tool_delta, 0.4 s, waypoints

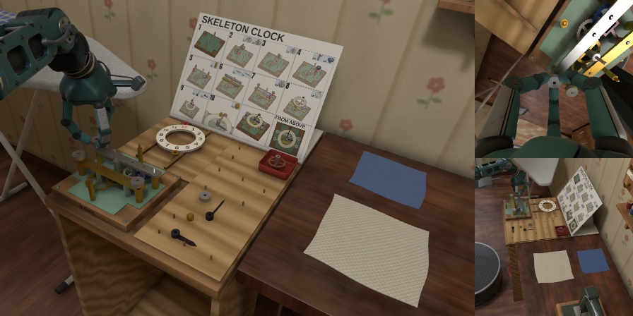R -253 415 616, 0 100 0, -31 0 -95, 18, tips 0 -17 152, 15 9 152, -16 9 152. Base. Camera 1263, 5 58 81, 100 -9 0

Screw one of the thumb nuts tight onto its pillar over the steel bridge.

R500500507500500500486t500511495i486492492m513493493 B500500500
